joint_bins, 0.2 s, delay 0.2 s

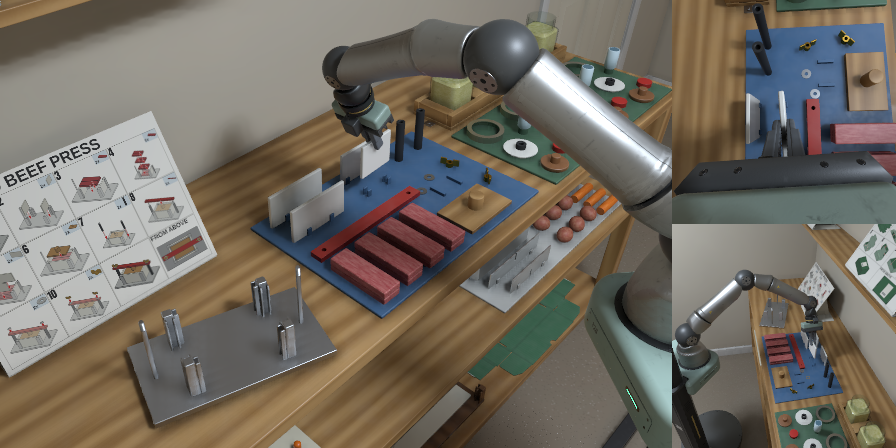R joints 26 52 -30 73 -3 59 92, 432 -502 139, -32 -30 -90, -69 73 0, 7. Torso joints 581. Base. Camera 624 676 892, -7 -77 -63, -99 10 -1

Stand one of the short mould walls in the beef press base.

114 121 133 133 121 127 128 0 129 128 128 128
